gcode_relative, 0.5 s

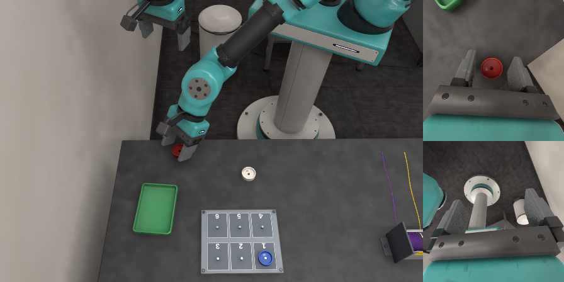R 602 -285 203, 0 0 -100, 0 -100 0, 94. L 781 -166 29, 47 -17 -87, -33 -94 0, 54. Camera 1153 119 728, -51 -25 -82, -45 89 0

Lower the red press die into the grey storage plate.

T2 G91 G1 X0.5 Y0.1 Z-5.5
